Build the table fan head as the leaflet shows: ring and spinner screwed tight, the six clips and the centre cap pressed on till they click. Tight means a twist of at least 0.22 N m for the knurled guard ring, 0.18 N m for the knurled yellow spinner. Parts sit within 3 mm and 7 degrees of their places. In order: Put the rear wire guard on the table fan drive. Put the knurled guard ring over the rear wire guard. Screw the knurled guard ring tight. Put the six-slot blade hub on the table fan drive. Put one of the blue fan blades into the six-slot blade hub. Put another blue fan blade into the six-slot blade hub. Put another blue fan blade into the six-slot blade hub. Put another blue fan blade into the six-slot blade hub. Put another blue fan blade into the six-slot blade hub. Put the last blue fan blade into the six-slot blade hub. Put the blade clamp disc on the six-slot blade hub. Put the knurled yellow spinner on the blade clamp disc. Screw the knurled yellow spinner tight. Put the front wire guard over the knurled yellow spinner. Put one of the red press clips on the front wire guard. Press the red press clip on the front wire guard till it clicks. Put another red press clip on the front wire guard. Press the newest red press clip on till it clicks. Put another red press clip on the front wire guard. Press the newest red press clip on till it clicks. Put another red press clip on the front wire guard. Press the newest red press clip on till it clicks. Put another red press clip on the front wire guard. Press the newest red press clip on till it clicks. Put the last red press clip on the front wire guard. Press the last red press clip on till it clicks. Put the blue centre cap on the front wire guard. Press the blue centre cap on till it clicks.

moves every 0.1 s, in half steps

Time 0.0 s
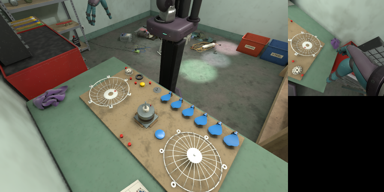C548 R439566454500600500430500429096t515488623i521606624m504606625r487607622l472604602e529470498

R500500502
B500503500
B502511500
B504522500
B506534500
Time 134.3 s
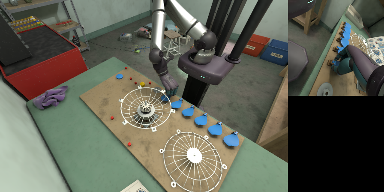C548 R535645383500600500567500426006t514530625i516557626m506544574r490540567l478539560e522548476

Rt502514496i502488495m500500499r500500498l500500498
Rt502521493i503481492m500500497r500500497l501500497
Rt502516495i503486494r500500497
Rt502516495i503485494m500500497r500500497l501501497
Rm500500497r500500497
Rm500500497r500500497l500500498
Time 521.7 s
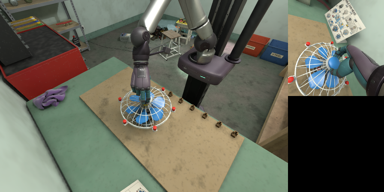C548 R498608348499600500500500400042t515518624i524575625m506575625r490543556l478541551e535518444

hold
hold
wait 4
Rt500506499i499496499m500497499
Rt500501500i500499500m500499500
Rt500498500i500502500m500502500
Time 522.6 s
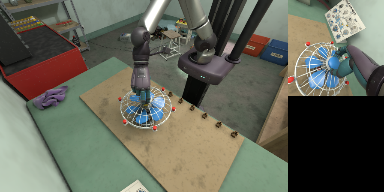C548 R498608348499600500500500400043t515517624i524575625m506575625r490543556l478541551e535518444

R500498502t500496500i500504500m500504500
Rt500492500i500509500m500509500r500499502l500499501
Rr500498504l500498505
Rt500496500r500499503l500499504
Ri500501500m500501500r500499506
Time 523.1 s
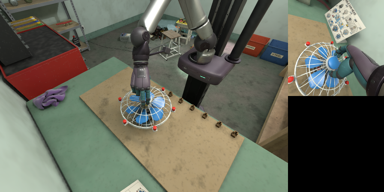C548 R498608348499600500500500400060t515509624i524584625m506584625r490541560l478540555e535518444

Rr500499505l501500502
Rr500499505
R502492502l500500502
R502482502l500500502
R502476510498500500500
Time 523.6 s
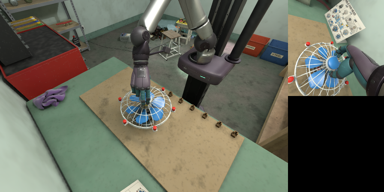C548 R498607348499600500500500400060t515509624i524584625m506584625r490540566l478540557e535518444

R502478522l500500502
R501486538496500500500
R501492548496500498500
R501500548l501499501
R501504540
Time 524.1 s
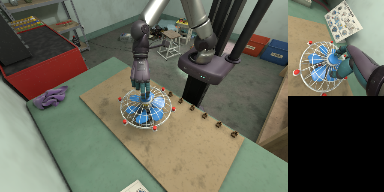C548 R498605354500600497500497400060t515509624i524584625m506584625r490540566l478539559e539517451

R504508526
R504512516
R506516508
R504518506
R504518504500500500500
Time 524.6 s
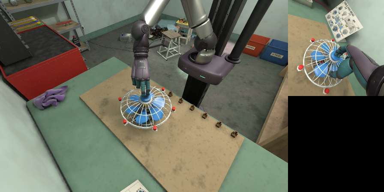C548 R498606358500600497500497400060t515509624i524584625m506585625r490540566l479539560e539518453

R504518504
R502510504
R500496502m500499501
R500488494
R500486480m500498501
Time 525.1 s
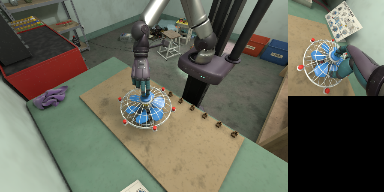C548 R498606358500600496500496400061t515509624i524585625m506586625r490540566l479539560e539518454

R501486464504500500500
R501492452504500502500
R501500452504500502500
R501510462504500502500m500501500
R502518478
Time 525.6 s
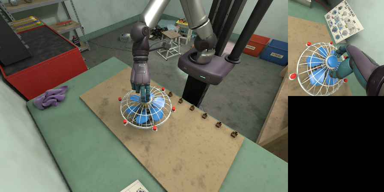C548 R498605349500600499500499400060t515509624i524584625m506584626r490540566l479539560e537517446

R502522492
R502520498
hold
hold
R502500502
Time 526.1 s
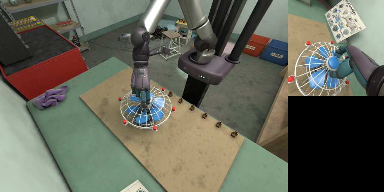C548 R498609348499600499500499400060t515509624i524584625m506585626r490540566l479539560e535518444

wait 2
Rt500506500i500495500m500495500
hold
Ri500495500m500495500
Rt500504500i500495500m500495500
Rt500504500i500495500m500494500
